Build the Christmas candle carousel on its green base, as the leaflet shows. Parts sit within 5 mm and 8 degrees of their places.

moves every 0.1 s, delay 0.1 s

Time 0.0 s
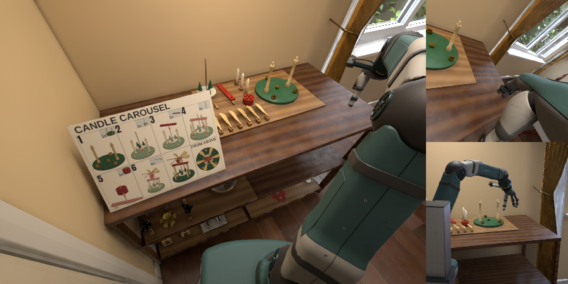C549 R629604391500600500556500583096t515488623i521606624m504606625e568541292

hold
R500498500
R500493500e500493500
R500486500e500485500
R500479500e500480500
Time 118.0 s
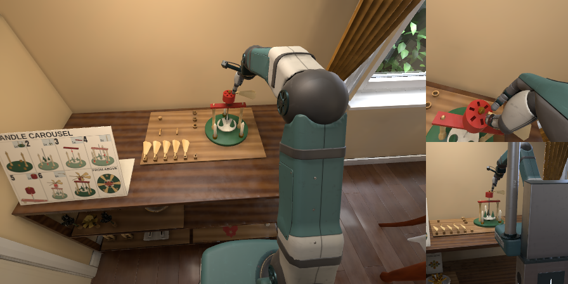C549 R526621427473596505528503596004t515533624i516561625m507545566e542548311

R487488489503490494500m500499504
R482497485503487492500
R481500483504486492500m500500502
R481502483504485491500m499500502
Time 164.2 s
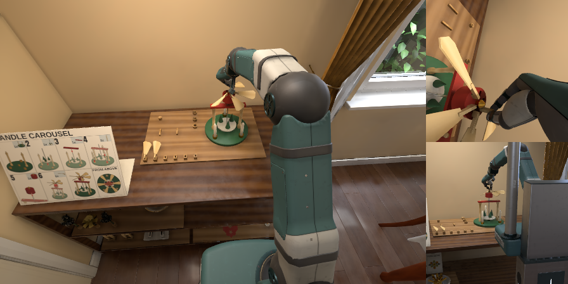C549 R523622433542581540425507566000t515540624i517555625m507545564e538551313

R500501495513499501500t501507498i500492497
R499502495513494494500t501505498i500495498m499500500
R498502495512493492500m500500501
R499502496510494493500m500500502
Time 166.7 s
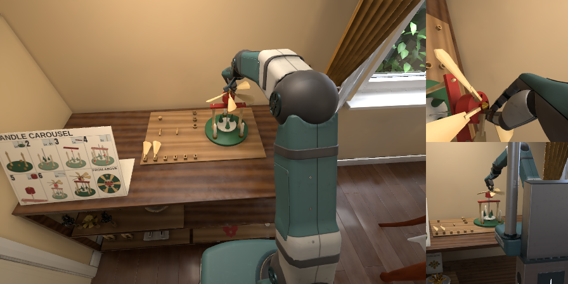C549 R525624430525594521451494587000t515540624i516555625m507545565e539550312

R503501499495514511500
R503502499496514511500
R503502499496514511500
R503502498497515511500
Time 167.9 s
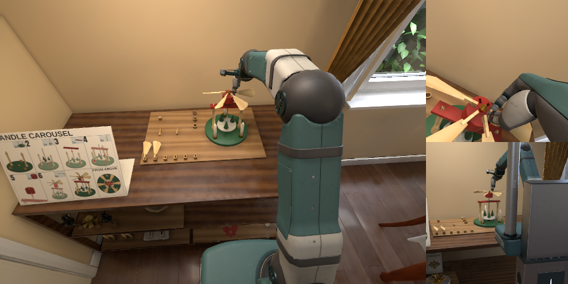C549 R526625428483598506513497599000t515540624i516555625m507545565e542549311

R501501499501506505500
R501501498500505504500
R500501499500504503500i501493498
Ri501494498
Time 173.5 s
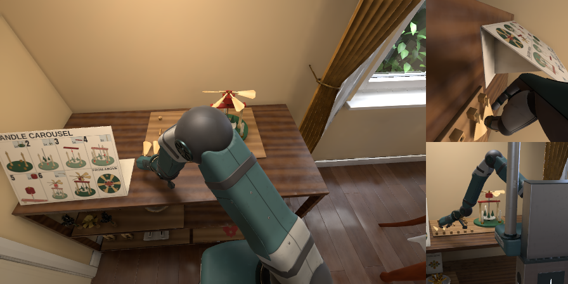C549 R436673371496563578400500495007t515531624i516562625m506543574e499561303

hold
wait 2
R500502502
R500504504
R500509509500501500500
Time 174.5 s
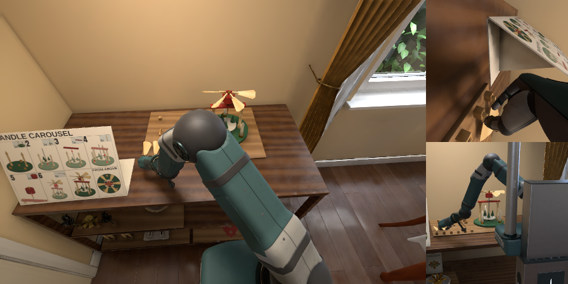C549 R435678375498563578400500497007t515531624i516562625m506543574e497566307

R500505506
R500502503
R501501501500500500500
hold
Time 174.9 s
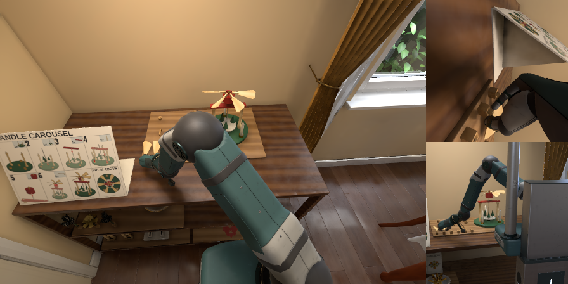C549 R435681378499563578400501498007t515531624i516562625m506543574e496568309

Rt500504500i500496500
hold
Rt500504500i500496500
Rt500504500i501496500
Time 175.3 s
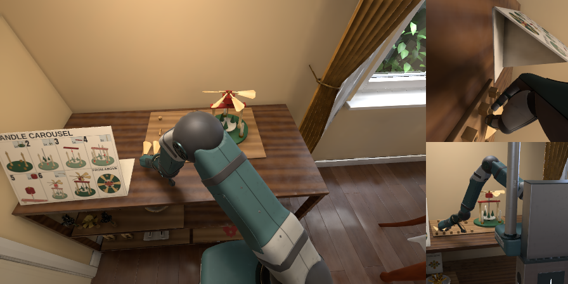C549 R435681379499563578400501498002t515535624i516559625m506543574e496568309

Ri501496500
Rt500504500i501495500
R500500500t500504500i500495500
Rt500501500i500497500
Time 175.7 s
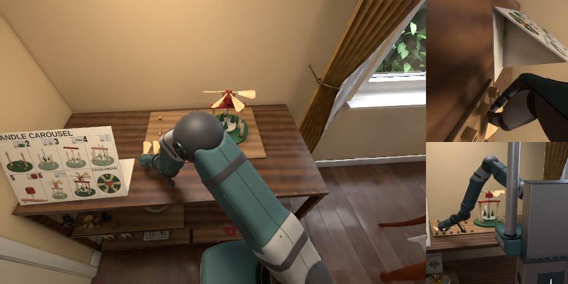C549 R435681379499563578400500498000t515538624i516556626m506543574e496568309

Rt500503499i500495498m500500499
Rt501507497i502492496m500500497
Rt500505498i501495498
Rt500503499i501497499m500500497
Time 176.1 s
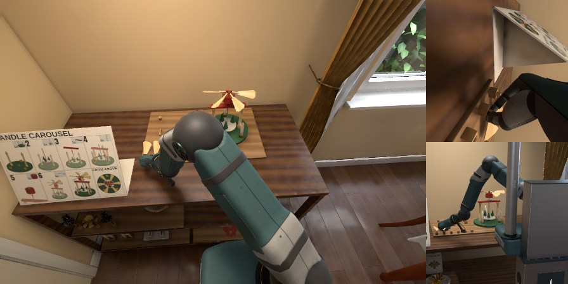C549 R435681379499563578400500498000t515539624i516555625m506543573e496568309

Rm500500497
Rm500500497
hold
R500499500t500504499i500495498m500500498
R500496500
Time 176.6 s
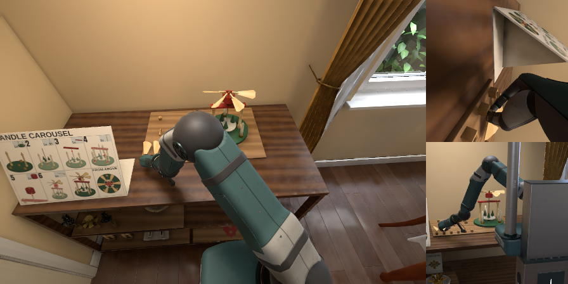C549 R435681379499563578400500498000t515538624i517555626m506544569e496568309

R500491500t501505498i501494498m500501498
R501483500
R503476501t500506498m500500498
R507468505499501499500
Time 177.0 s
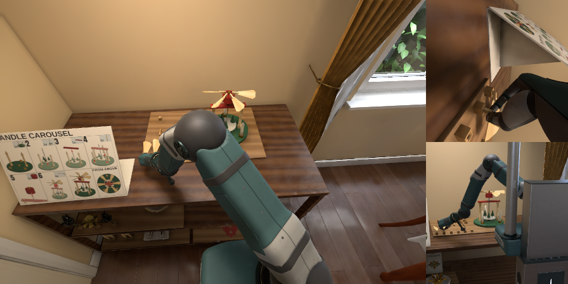C549 R435677378499563578400501498000t516538624i516555625m506544567e498566308

R511462508498502498500
R515457510498503497500
R516453511498503497500t501505499
R516451511498503497500t501506499i501493498
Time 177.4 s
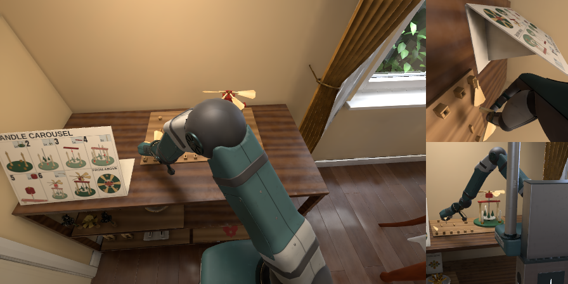C549 R440661381503564577400503501000t515539624i517555625m506544566e506555302

R517450512498503497500t501505498i501494498m500501499
R517450512498503497500t501506498
R517451512498503497500t501505498
R518453513498503497500i500495498
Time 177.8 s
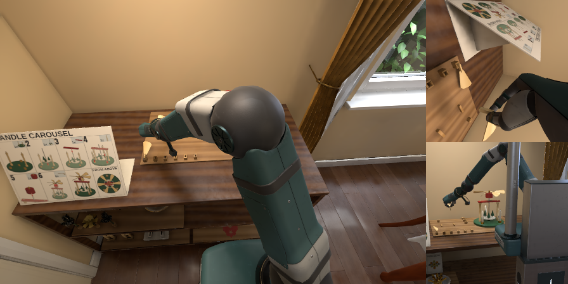C549 R447639386509566575400508505000t515539624i517554625m506545565e516545295

R521454515497503496500t501506498i501494498
R526458518496505495500i501495498
R531464522496505495500i501494498
R536474526495506494500t501507498i501493498
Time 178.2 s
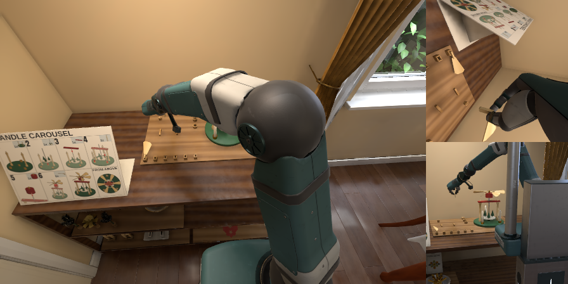C549 R456619392516569571401514509000t515539624i517554625m506545565e523540290

R540482528494507494500t501508498i501491497m500500499
R543491530493507494500t501509497i501490496
R545498531493507494500t501511497i501489496m500500498
R545501531493507494500t502512496i502488496
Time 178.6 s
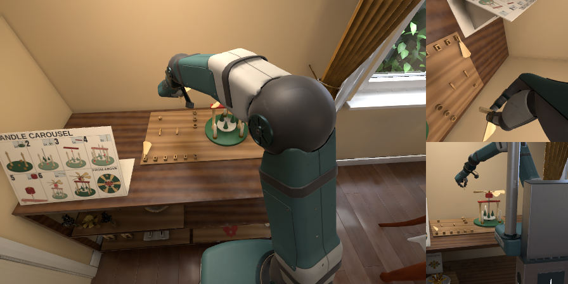C549 R472611403529572563404524517000t515539624i516554625m506545564e527541294

R545502531493507494500
R545502531493507495500i502488495
R546502531492507495500
R546502531492506495500
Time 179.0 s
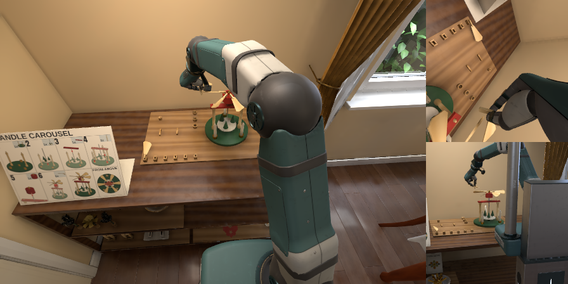C549 R491612415541576551409534524000t515539624i516554626m506545563e529546304

R545502531492506496500
R543502529493505496500
R541503527493504497500
R532509521494504498500
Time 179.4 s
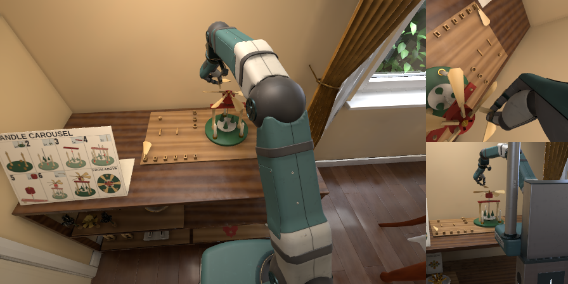C549 R510613428550578537414543527000t515539624i516554625m506545563e531557318

R522515515496503499500
R511514508499501499500
R504510502t501508497i501492497
R501506500t501505498i501495498
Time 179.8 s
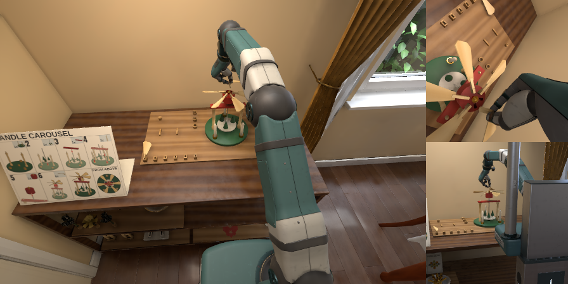C549 R520618434554579530416547527000t515539624i516554625m506545563e533566327

Rm500500501
Rm500500502
Rt501505499
hold
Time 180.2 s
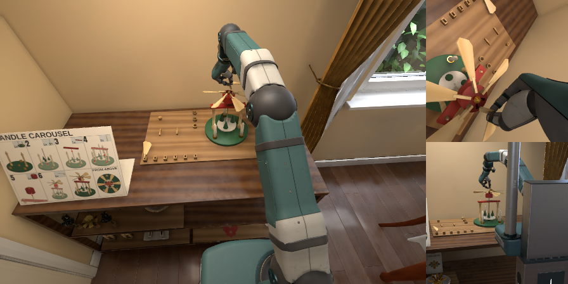C549 R520620434554579530416547528000t515539624i516555625m506545564e533566327

hold
R500502499501500500500
R501505498503500501500
R501505499503500501500
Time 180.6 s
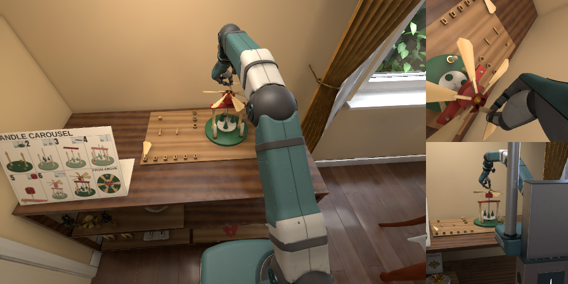C549 R520620434554579531416547528000t515539624i516555625m506545565e534565326

R500504499502500500500
R500504500
R500502501501500500500
R500501502
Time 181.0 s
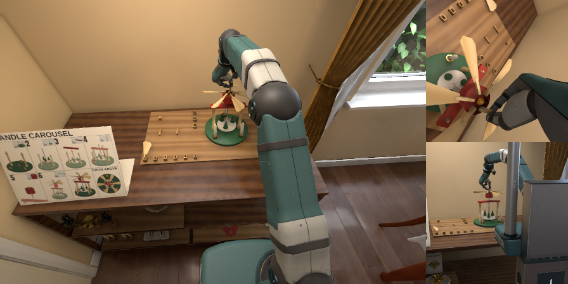C549 R521622434553578533416545529000t515539624i516555625m506545565e534563325

R500501501501501501500
R501501500503504503500
R502499499506507505500
R503498498509509507500
